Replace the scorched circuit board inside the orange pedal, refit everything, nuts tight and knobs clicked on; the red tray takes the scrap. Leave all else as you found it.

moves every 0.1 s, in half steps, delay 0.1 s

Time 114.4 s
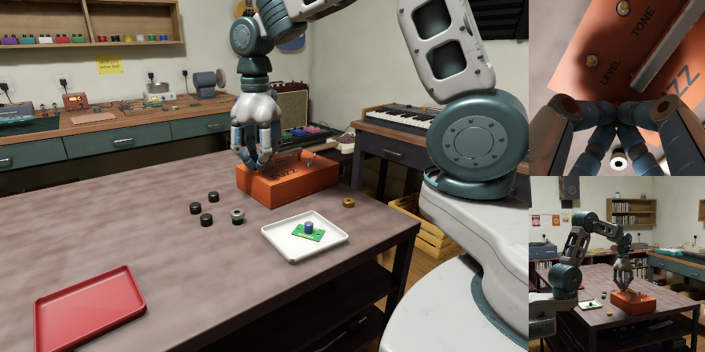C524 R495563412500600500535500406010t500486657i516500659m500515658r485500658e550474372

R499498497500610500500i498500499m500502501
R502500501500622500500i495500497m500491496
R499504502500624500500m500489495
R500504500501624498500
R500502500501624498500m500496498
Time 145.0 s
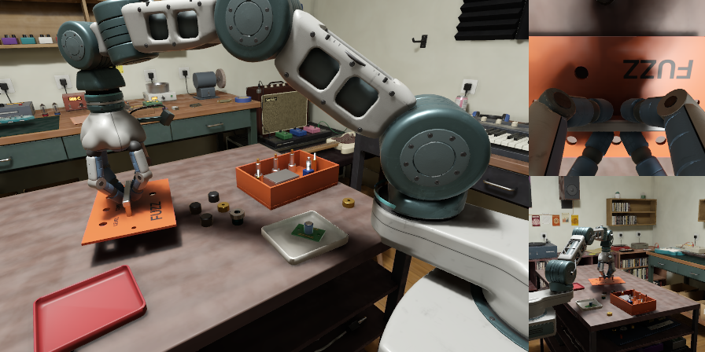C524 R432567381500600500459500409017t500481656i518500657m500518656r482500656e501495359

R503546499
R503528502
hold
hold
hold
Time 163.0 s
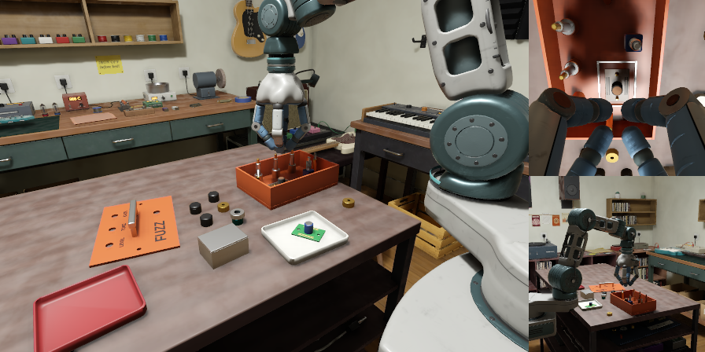C524 R509555418499600500483500401022t500480657i520500656m500521656r480500656e561471371

hold
hold
R501526498
R500550500
R500562500
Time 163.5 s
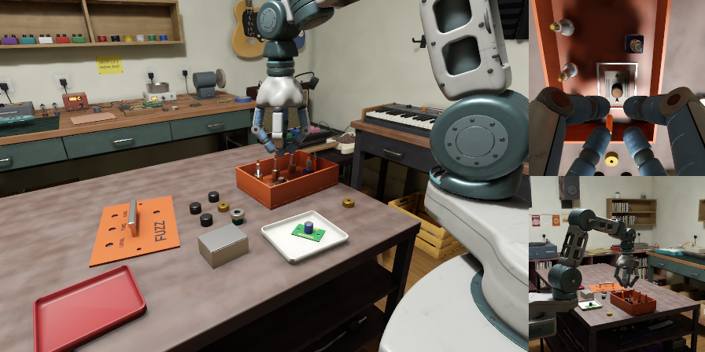C524 R509558417500600500484500401026t500478657i522500657m500522657r478500657e560471371

R500562500
R501558498
R501552498
R500546500
R500540500
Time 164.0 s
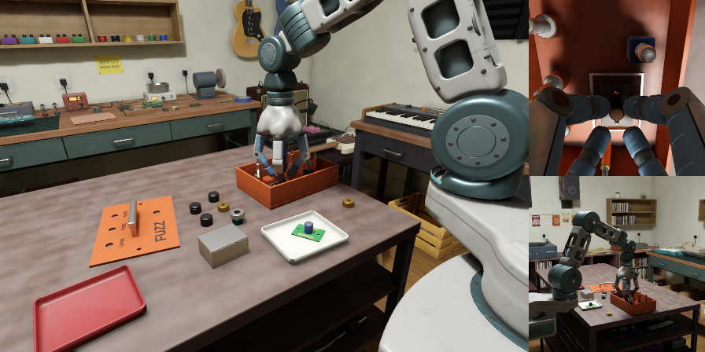C524 R509573417500600500483500401026t500478657i522500657m500522657r478500657e556474374

R500524500
R500510500
hold
hold
Rt500505500i495500500m500495500r505500500
hold
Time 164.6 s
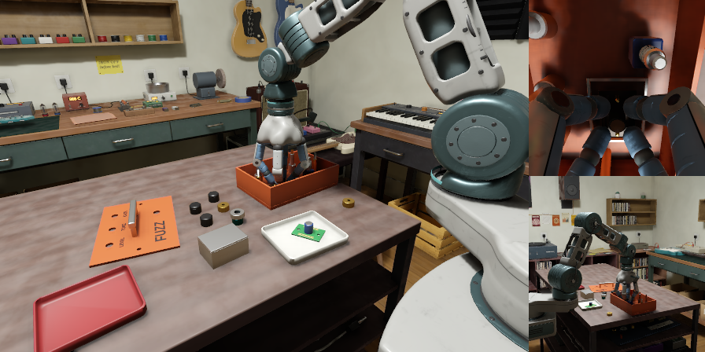C524 R509577418500600500483500401026t500478657i522500657m500522657r478500657e555475376

Rt500505500i495500500m500495500r505500500
Rt500505500i495500500m500495500r505500500
Rt500505500i495500500m500495500r505500500
Rt500502499i497500499m500498499r502500499
Rt500505496i492500495m500492495r508500495
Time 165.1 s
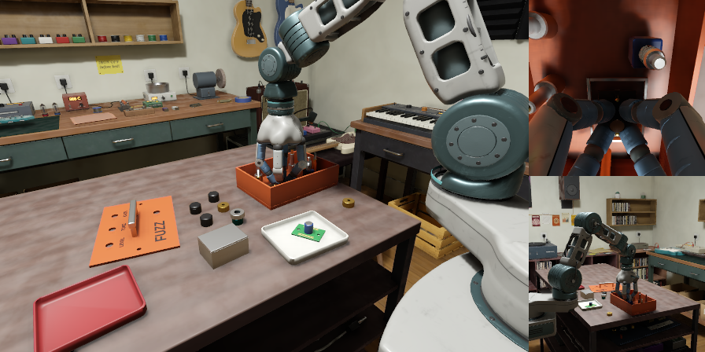C524 R509577418500600500483500401014t500484658i517500658m500517658r483500658e555475376

Rt500509495i486500492m500486492r514500492
Rt500510495i485500492m500485492r515500492
hold
hold
R500472500
R499440497
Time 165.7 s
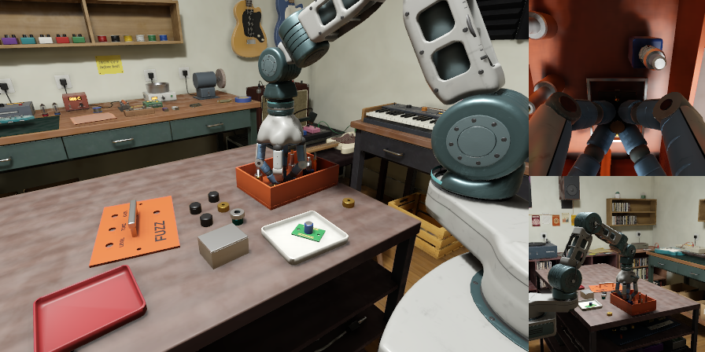C524 R509576417500600500483500401012t500485657i516500657m500516657r485500657e555475376

R491410488499502502500
R479402473500506500500
R455426446500510500500
R433462416498514499500
R420488399498516499500
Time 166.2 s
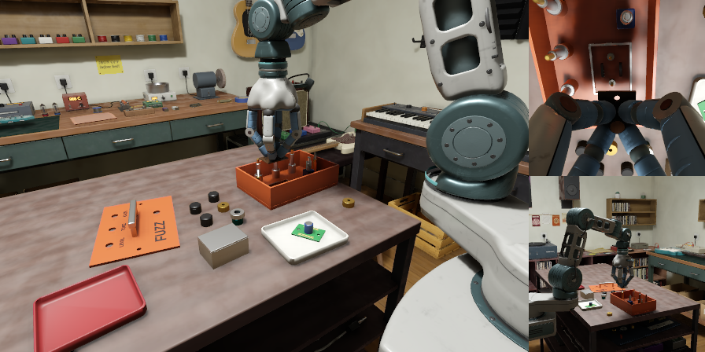C524 R503556409499600500478500402012t500485657i516500657m500516657r485500657e559470368

R419500397498518499500
R419502397500518500500
R420502399500516500500e454504475
R420502399500516500500
R422502400500518500500
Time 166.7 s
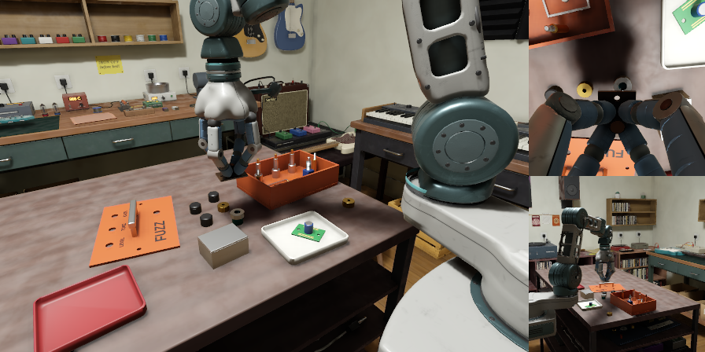C524 R481555383500600501463501407012t500485657i516500657m500516657r485500657e548470360

R418502398499518502500
R418502398499518502500
R422502400498518499500
R422502400500518500500
R420504399499516502500
